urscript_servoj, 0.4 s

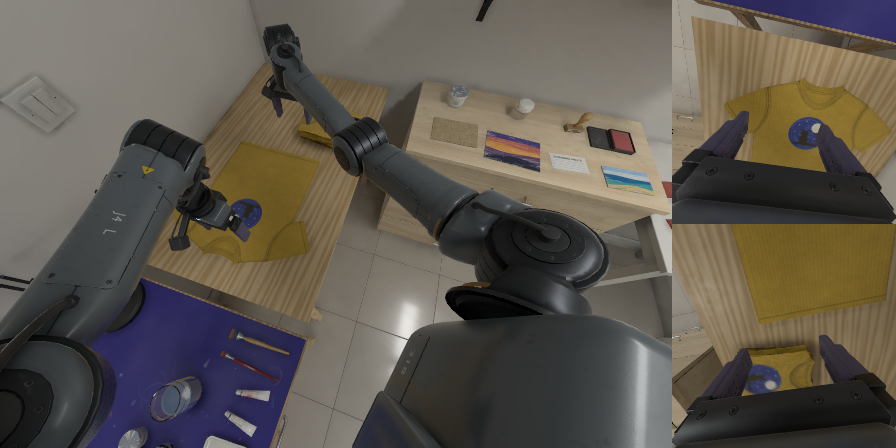R joints 68 20 4 32 18 -102 36, 673 -508 208, 0 0 -100, 96 27 0, 94. L joints 105 -16 -117 50 -75 31 82, 554 -85 209, 0 0 -100, 96 27 0, 94. Torso joints 400. Base. Head -56 65. Camera 194 -50 731, 24 -35 -90, -83 -56 0
servoj([1.1907, 0.3519, 0.0693, 0.5591, 0.3172, -1.7825, 0.6337]) # right
rq_move(0) # right
servoj([1.8318, -0.2849, -2.0374, 0.8651, -1.3139, 0.5422, 1.4348]) # left
rq_move(0) # left
set_torso([0.400])
set_base([0.000, 0.000, 0.0000])
set_head([-0.9753, 1.1307])

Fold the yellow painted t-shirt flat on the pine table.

servoj([1.1968, 0.3534, 0.0661, 0.5611, 0.3140, -1.7907, 0.6367]) # right
servoj([1.8432, -0.2896, -2.0456, 0.8635, -1.3132, 0.5593, 1.4360]) # left
set_torso([0.361])
set_base([0.000, 0.000, 0.0003])
